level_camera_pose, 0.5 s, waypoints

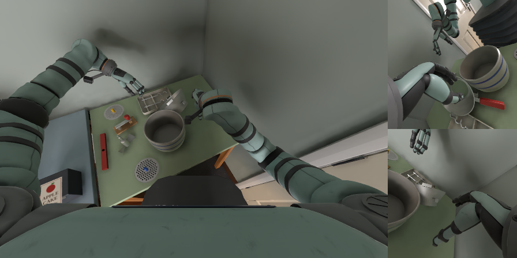R 13 407 333, -6 98 20, -26 -20 94, 81, tips 13 -10 103, 18 89 104, 3 90 105. L -254 423 422, 21 98 -6, -96 22 20, 30, tips 13 -18 104, 20 -60 106, 5 -60 105. Base. Camera 641, 0 87 49, 100 0 0
R503602333494598520474480594081t500500500i500500500m500500500 L437606355521598494404522520030t500500500i500500500m500500500 B500500500

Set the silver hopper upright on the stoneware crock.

L437606355521598494404521520030 B500500397
